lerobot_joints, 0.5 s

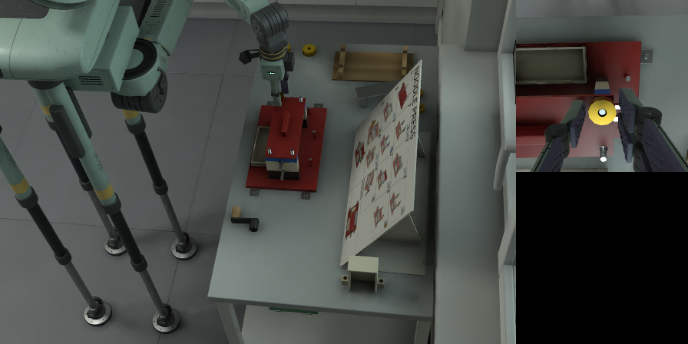R joints -85 102 70 131 67 96 132, 546 94 134, 0 0 -100, 3 100 0, 33. Torso joints 619. Base. Camera 840 -1179 1560, -17 57 -80, 98 15 -11
{"j1.pos": -84.6, "j2.pos": 102.5, "j3.pos": 70.1, "j4.pos": 130.9, "j5.pos": 67.4, "j6.pos": 96.5, "j7.pos": 132.0, "grip.pos": 28, "t1.pos": 618.9, "forward.pos": 0.0, "left.pos": 0.0, "turn_left.pos": 0.0}

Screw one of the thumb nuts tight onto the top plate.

{"j1.pos": -86.9, "j2.pos": 109.2, "j3.pos": 72.7, "j4.pos": 131.0, "j5.pos": 64.5, "j6.pos": 90.0, "j7.pos": 68.1, "grip.pos": 28, "t1.pos": 618.7, "forward.pos": -0.2, "left.pos": 0.2, "turn_left.pos": 0.0}
